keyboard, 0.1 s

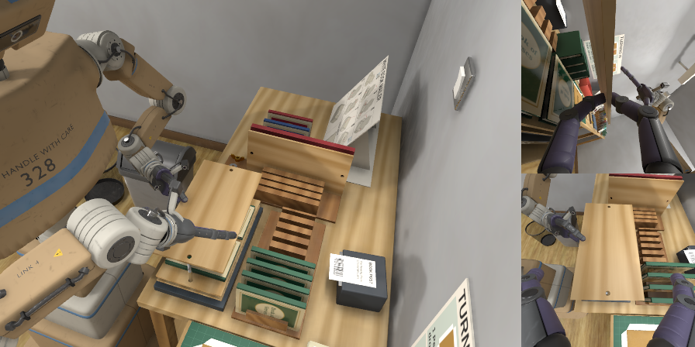R -108 660 524, 20 70 68, 96 0 -29, 126, tips 0 -97 131, 0 96 132. L -146 752 667, 60 -18 -78, -21 -97 6, 0, tips 0 7 145, 0 -9 146. Base. Camera 914, 4 69 72, 100 -6 0

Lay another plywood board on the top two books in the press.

L> d1 f1 w1 e1
